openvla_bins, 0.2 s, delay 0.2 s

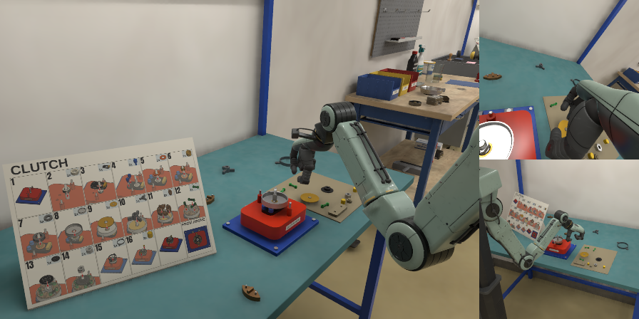R 173 57 1102, -14 92 36, -15 -38 91, 27, tips 22 25 129, 22 90 132, 8 52 90, -13 48 79. Base. Camera 587, 3 -92 -39

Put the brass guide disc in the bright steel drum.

137 143 149 130 132 130 51 128 130 128 128 127 127 128 128 127 128 128 126 128 128 128
